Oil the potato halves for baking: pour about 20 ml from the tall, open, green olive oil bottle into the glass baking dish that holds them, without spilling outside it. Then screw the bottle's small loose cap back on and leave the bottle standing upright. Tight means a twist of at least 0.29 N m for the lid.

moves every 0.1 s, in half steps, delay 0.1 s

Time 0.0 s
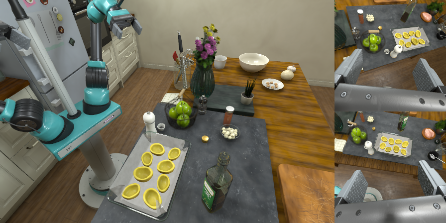C542 R389546374580558483495478403094 L458564451558553438431491428094

hold
R514498496500504500500
R533492491501512502500
R560488484499520502500
R582484476499528502500
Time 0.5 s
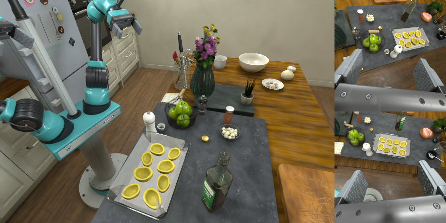C542 R394545373578559478490478403094 L458564451558553438431491428094

R596488472498532501500
R598492473498532499500
R598496473498530499500
R600500471497530497500
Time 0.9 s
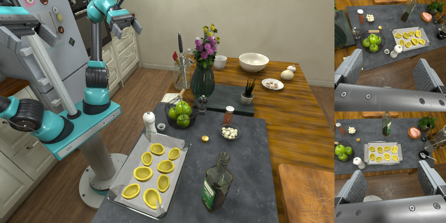C542 R415543367570559460468477408094 L458564451558553438431491428094

R600506471495528495500
R598512471495526495500
R596518472494524493500
R596524472494524493500
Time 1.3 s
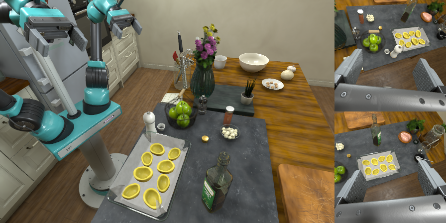C542 R437544360562556445449475418094 L458564451558553438431491428094

R594528472494522493500
R592532473494520491500
R590538471493520489500
R588542472493518489500
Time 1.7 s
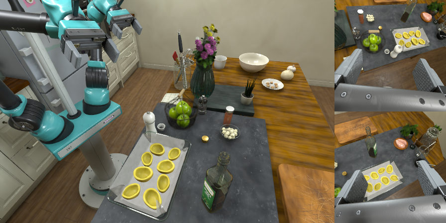C542 R457551354554550432434475429094 L458564451558553438431491428094

R586548473494516491500
R584552475494516491500
R580554474493514489500
R578558475492512488500
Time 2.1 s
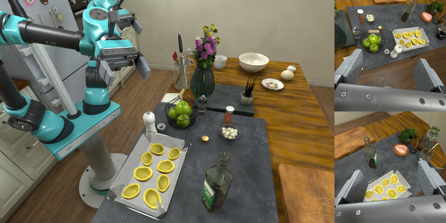C542 R476561348548543423424477439094 L458564451558553438431491428094

R576564475494512487500
R573568478495510489500
R568570477493508489500
R567574478493508489500
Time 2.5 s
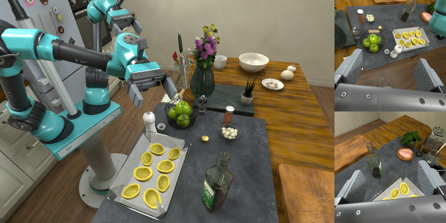C542 R493576342545535418417481447094 L458564451558553438431491428094

R564578476495506489500
R561580479494506487500
R557582480494504487500
R554586483495504489500
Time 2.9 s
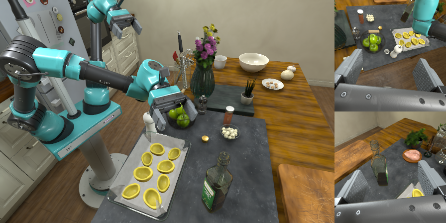C542 R507593337543527414413487453094 L458564451558553438431491428094

R549586483495504489500
R548588485495502489500
R543592484497500488500
R540594487497500488500
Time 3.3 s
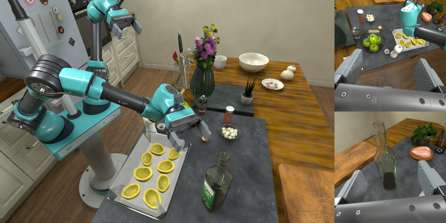C542 R517612334543521412411492455094 L458564451558553438431491428094

R534590489497500488500
R529580492497498490500
R521562494498498492500
R515546496498500494500
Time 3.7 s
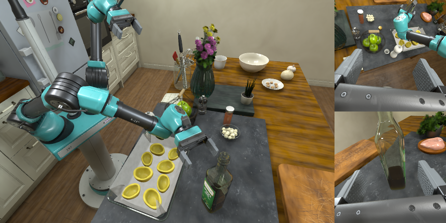C542 R524630331544515412411498455094 L458564451558553438431491428094

R508528498
hold
R500500500
hold
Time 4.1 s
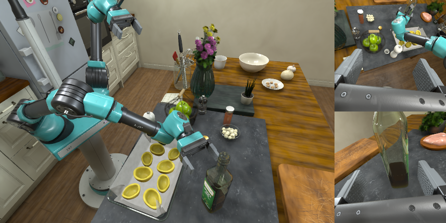C542 R526635331545514412411500455094 L458564451558553438431491428094

hold
R502500493
R505502480
R509504464
R512502453
